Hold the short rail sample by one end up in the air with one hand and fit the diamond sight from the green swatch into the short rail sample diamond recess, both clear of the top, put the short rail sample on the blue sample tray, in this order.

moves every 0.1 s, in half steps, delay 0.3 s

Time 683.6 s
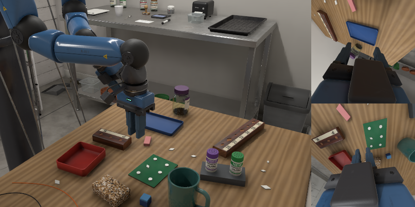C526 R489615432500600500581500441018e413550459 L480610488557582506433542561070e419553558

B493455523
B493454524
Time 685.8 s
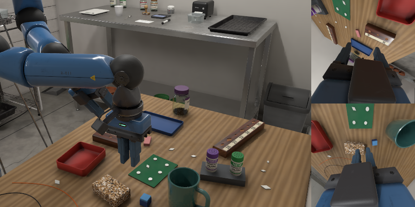C526 R487615401500600500591500458018e408550414 L468610455555582518423542547070e395553513

R511512532500490500500 L490502509462470498500
R512514537500490500500 L489504513458466499500
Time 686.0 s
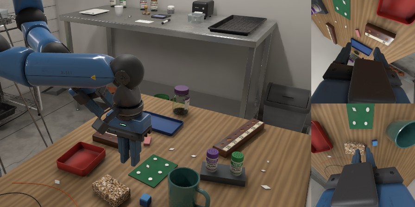C526 R487615402500600500591500458018e408550414 L468610455555582517422543545070e395553513

R513514539500490500500 L489504513455464500500
R513514539500488500500 L489504513453462499500
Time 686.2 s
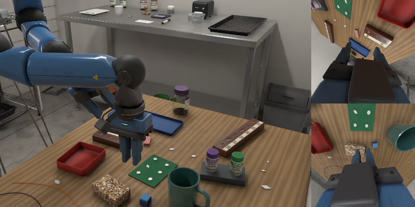C526 R488616404500600500592500460018e409550415 L467610456554583513419547534070e393553516

R513514539500488500500 L488502510453462499500
R514514537500488500500 L488502510453464499500
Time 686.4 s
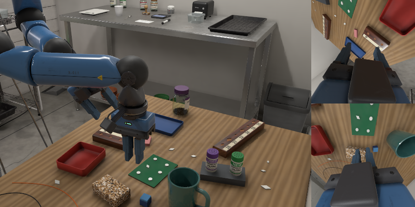C526 R490618408500600500593500464018e410549416 L465610457553585506416551515070e391554520

R514514537500488500500 L489502511453464499500
R513514539501490498500 L489502511453464499500
